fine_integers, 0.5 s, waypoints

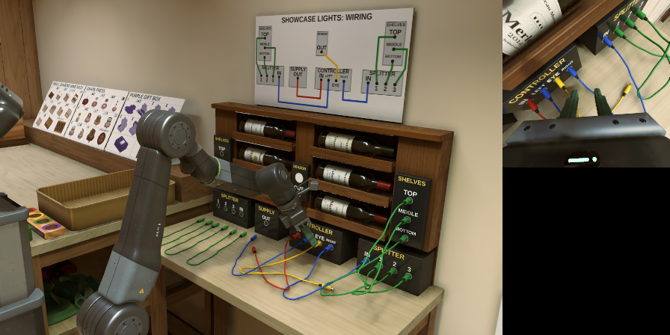R 643 -109 880, 42 -32 -85, -60 -80 0, 30. Base. Camera -347 -797 1414, 70 66 -26, 69 -72 1
64270,-10869,87981,27130,-9143,7816,3042,0,0,0

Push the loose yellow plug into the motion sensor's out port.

58631,-18581,86330,22131,-16245,6328,3042,5,-2,0
